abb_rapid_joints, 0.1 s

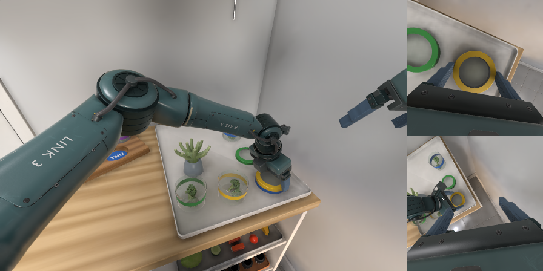R joints 122 62 -95 109 -85 81 36, 493 -261 1110, 51 14 -85, 23 -97 -2, 105. L joints 104 -4 -119 69 -72 47 17, 542 -115 874, 24 -29 -92, -77 -64 0, 93. Torso joints 331. Base. Head 12 33. Camera 117 18 1279, 82 17 -54, 20 -98 0
T_ROB_R: MoveAbsJ [122.1,62.2,-94.7,109.0,-85.5,80.5,35.6], vmax, fine, tool0;
T_ROB_R: g_MoveTo 105.1;
T_ROB_L: MoveAbsJ [103.7,-3.7,-119.2,68.8,-71.8,46.8,17.4], vmax, fine, tool0;
T_ROB_L: g_MoveTo 93.2;
Set_torso [330.6];
Set_base [0.0,0.0,0.0];
Set_head [11.5,33.0];

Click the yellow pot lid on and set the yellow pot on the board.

T_ROB_R: MoveAbsJ [122.1,62.2,-94.7,109.1,-85.5,80.6,35.6], vmax, fine, tool0;
T_ROB_L: MoveAbsJ [106.6,-2.4,-117.5,70.6,-70.6,49.0,17.4], vmax, fine, tool0;
T_ROB_L: g_MoveTo 82.3;
Set_base [-0.1,0.1,0.0];
